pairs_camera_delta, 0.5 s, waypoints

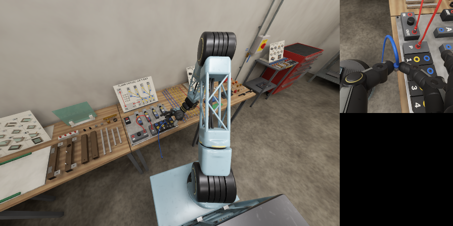R -19 91 976, -67 65 37, -33 -70 64, 6, tips 0 -16 175, 30 95 176, 0 13 177, -30 95 176. Base. Head -17 49. Camera 1835, 0 -66 -75

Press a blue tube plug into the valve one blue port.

position x=-73 y=-35 z=+76 rotation rx=+0.3 ry=+18.7 rz=+19.6 grip=-6 thumb thumb_x=+0 thumb_y=+22 thumb_z=-11 middle middle_x=+0 middle_y=-34 middle_z=-19 ring ring_x=+0 ring_y=+0 ring_z=+0 | base forward=+0 left=+0 turn_left=+0.0 | head pan=+0.1 tilt=+0.0
